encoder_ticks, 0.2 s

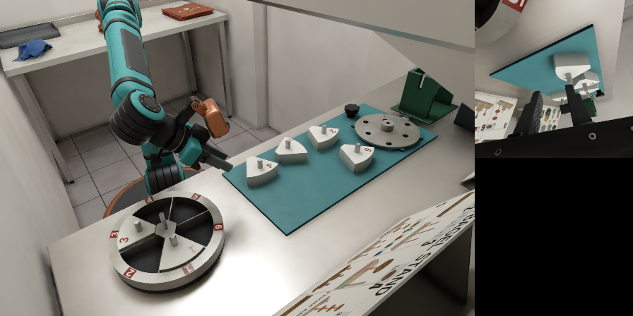R joints 22 -19 123 46 80 -100, 483 4 118, 26 66 -70, -93 37 0, 34. Camera 982 -316 583, -64 46 -61, 63 77 -7
2294,1829,3447,2576,2964,911,34

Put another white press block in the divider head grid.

2197,1854,3445,2578,2980,862,34
